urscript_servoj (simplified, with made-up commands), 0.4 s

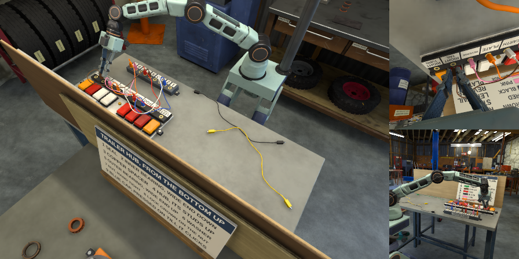R joints 61 57 3 45 34 61 -71, 539 -585 79, 61 -2 -79, 3 100 0, 12. Torso joints 249. Base. Camera 1034 275 836, -50 -31 -81, -56 83 3
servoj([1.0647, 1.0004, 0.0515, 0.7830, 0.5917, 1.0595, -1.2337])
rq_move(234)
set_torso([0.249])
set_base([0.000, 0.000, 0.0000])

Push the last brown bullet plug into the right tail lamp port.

servoj([1.0654, 0.9949, 0.0522, 0.7982, 0.5928, 1.0519, -1.2373])
rq_move(255)
